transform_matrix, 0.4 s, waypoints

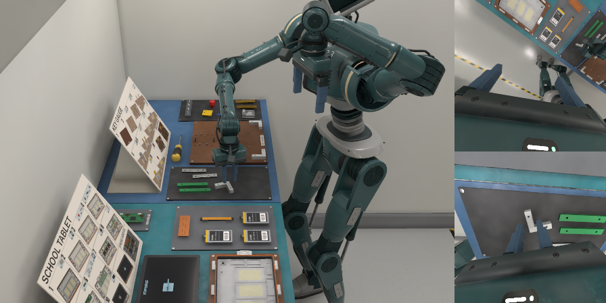R 435 6 48, 0 0 -100, 100 -5 0, 26. L 360 379 521, 0 0 -100, 0 -100 0, 110. Base. Camera 960 1428 1109, -29 -80 -53, -94 34 0
right matrix: 0.052 0.999 0.000 0.435 0.999 -0.052 -0.003 0.006 -0.003 0.000 -1.000 0.048; gripper: 0.026
left matrix: 1.000 0.000 0.000 0.360 0.000 -1.000 0.000 0.379 0.000 0.000 -1.000 0.521; gripper: 0.110
base: 0.000 0.000 0.000

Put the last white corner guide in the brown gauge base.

right matrix: 0.048 0.999 0.001 0.434 0.999 -0.048 -0.001 0.007 -0.001 0.001 -1.000 0.015
